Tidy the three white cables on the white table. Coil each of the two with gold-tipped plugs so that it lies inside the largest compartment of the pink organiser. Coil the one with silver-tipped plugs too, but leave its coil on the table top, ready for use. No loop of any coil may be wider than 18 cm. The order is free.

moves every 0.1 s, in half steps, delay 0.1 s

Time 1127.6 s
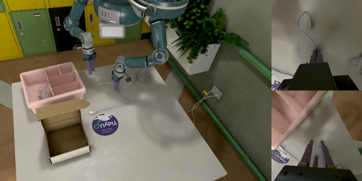C546 R458734500510599490534506594025e421683552 L497753488491599509562498579002e554674478

hold
hold
hold
hold
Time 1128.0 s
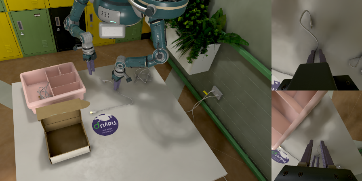C546 R458734500510599490534506594025e421683552 L497753488492599509562498579018e554674478

hold
L499492496500502500500
L501480494498506500503
L504466487496516501500
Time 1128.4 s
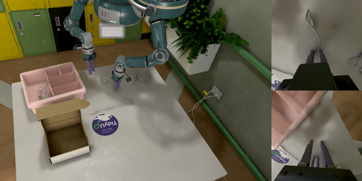C546 R458734500510599490534506594025e421683552 L497752488492599509563498578018e555674478

L504458477494528503504
L501462461492546503500
L494476448487562506500e496466466
L491484439485572507500
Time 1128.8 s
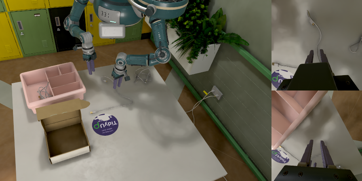C546 R458734500510599490534506594025e421683552 L498744481491599506581503559022e556670474

L492486436483574507500
R508502497502500500500 L491486439483576505500
R521502492502502502500 L489488443485574505500
R541504482502502502500 L484494448488576502500
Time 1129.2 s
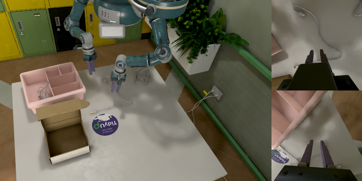C546 R459735500510599491535505594025e422684551 L496742468488599500599512507022e555663468

R562508474505504503500 L479502453489576498500
R574512470507504503500e558510440 L474508458489578496500
R578512469505504503500e553502437 L474508460491578494500
R576516472502504502500e555500447 L474508460491578494500
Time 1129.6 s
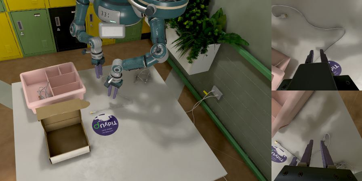C546 R471736495508599494537503593025e432686542 L492742460489599499591510459022e549659464

R579522475502504502500e561498458 L472508460491578494500
R579526477e560492460 L477508466493568493500
R577526478500504500500e555486459 L481506473493552495500
R564522482e547486467 L489504484496532499500
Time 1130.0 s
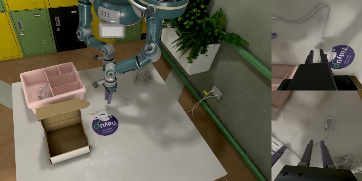C546 R489742489506600496539501592025e445685532 L486744451494600498552501415022e539657462

R546514487500502500500e534490477 L497502492498514500500
R525508493e520494488 L500500498
hold
R502500500
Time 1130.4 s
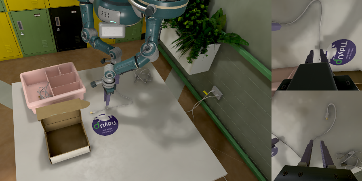C546 R497744487505600496541501591025e453683526 L485744449493600497543500410022e536657461

hold
hold
R499510496502502502500 L508508497501502496500
R501524492505504505500 L517522493502508491500
R500522490505504507500e511484472 L517522493503508493500
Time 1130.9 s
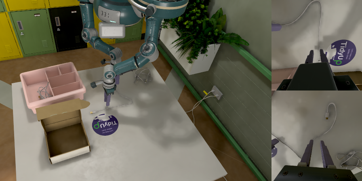C546 R498746486504600497541501591025e454683526 L486746449495600498542500409022e536657462

Re492484469 L509512496
R497502496e480486471 L502502498
Re481488477
R500512500500502500500 L504510499502502498500
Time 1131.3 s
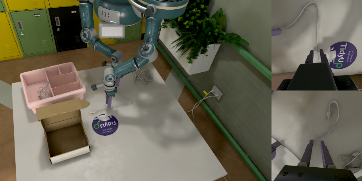C546 R498748485501600499543500590025e454680520 L488748448497600499540500408022e535659462

R501528496502502502500e512490490 L509528496503506495500
R502534498503502504500 L509536496
R499524496 L504528497500502498500
R500514500 L500516500
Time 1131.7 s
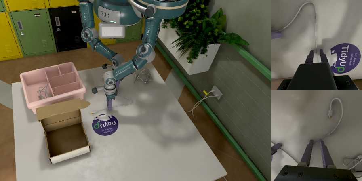C546 R498753485500600500544500590025e455678517 L490753447499600500538501407022e532661464

hold
hold
R500500500500500500475 L502500500500500500478
hold
L500500500
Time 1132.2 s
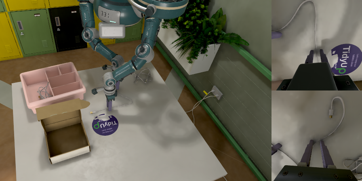C546 R498755485500600500544500590025e456677518 L490755447500600500537500407022e531662465

hold
hold
hold
hold
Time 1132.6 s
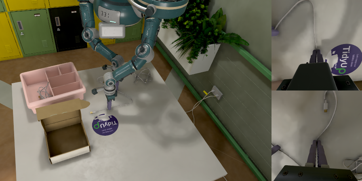C546 R498755485500600500544500590003e456678518 L490755447500600500537500407002e531662465

hold
hold
hold
R496500501500498500500 L507500495
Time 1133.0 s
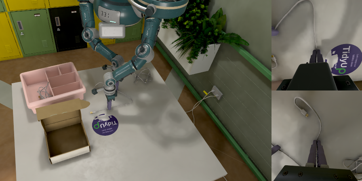C546 R498755485500600500544500590003e456678518 L490755447500600500537500407002e531662465

R492500503502498500500 L517500491498500498500
R489500506504496501500 L534500484
R485500507504494501500 L548500475496500499500
R479498508505490503500 L567498465495498497500
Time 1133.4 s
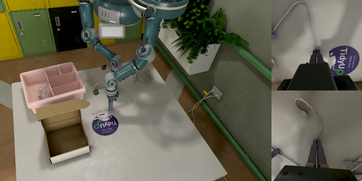C546 R496754485499600501542499591003e455678518 L493755446500600499537499407002e534662464

R476498511507490503500 L574498462495498495500
R476498513507490503500 L578498459493498495500
R474500513507490503500 L578500461493500495500
R477500510505490503500 L569500467495500497500
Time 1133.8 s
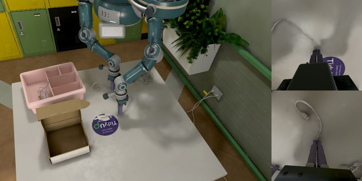C546 R491754487497600505536496593003e451678518 L508754438503600495538494408002e544659463

R481498508505492503500 L556500471495498497500
R487498506505494503500 L539498479
R489500504 L522500488498500498500
L511500494
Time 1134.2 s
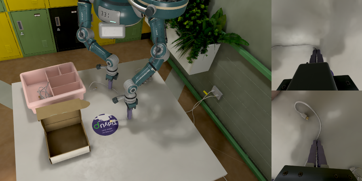C546 R487754489495600508530493595003e449678518 L520754432505600492539490408002e550658463

hold
hold
hold
hold
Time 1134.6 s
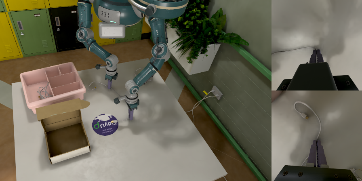C546 R487754489495599509530493595003e448678518 L522754431506599491539490408002e551658463

hold
R500500500502492500500 L502500498500508500500
R500500500502484500500 L503500493500516500500
R500500500502480498500 L504500491500518498500
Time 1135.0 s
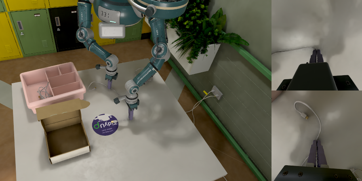C546 R487754489495599509530493595003e448678517 L522754431505599491538490408002e551658463

R500500502502482498500 L505500493502518498500
R498500502500488500500
L502500498500504500500
hold
